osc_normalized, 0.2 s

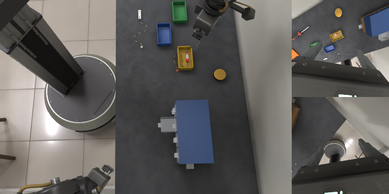R 559 -270 231, 0 0 -100, 0 -100 0, 110. L 564 288 309, 0 0 -100, 0 -100 0, 110. Camera 644 -117 961, -16 20 -97, 82 57 -2

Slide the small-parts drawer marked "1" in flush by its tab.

[0.000, 0.000, 0.000, 0.000, 0.000, 0.000, -0.93, 0.000, 0.000, 0.000, 0.000, 0.000, 0.000, -1.00]
